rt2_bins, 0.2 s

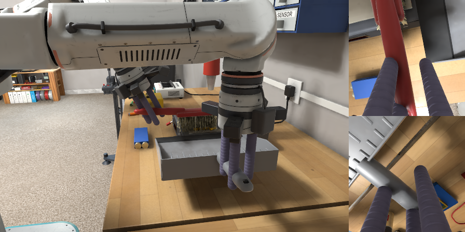R 755 -498 105, 0 -3 -100, 100 0 0, 34. L 632 -196 113, 43 1 -90, 1 -100 -1, 34. Camera 597 -852 357, 13 93 -34, 99 -14 -1

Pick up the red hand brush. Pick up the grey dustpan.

0 128 128 128 128 128 128 202 127 105 129 127 128 126 202
